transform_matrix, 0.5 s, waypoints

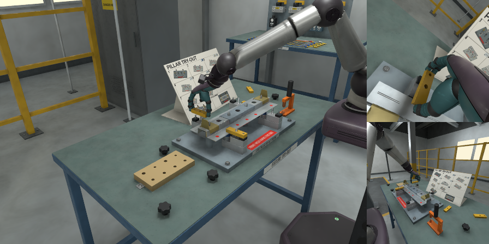R 526 427 112, 0 3 -100, 100 -1 0, 75, tips 16 3 125, 24 93 126, 7 93 125, -10 43 56, -22 42 51. Base. Camera -187 1208 591, 65 -62 -45, -70 -71 -4
matrix: 0.008 1.000 -0.004 0.526 1.000 -0.008 0.027 0.427 0.027 -0.004 -1.000 0.112; gripper: 0.075; thumb: 0.016 0.003 0.125; index: 0.024 0.093 0.126; middle: 0.007 0.093 0.125; ring: -0.010 0.043 0.056; little: -0.022 0.042 0.051
base: 0.000 0.000 0.000

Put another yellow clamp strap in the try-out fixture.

matrix: -0.001 1.000 -0.004 0.524 1.000 0.001 -0.002 0.424 -0.002 -0.004 -1.000 0.111; gripper: 0.060; thumb: 0.017 0.025 0.124; index: 0.023 0.081 0.126; middle: 0.006 0.082 0.125; ring: -0.010 0.042 0.056
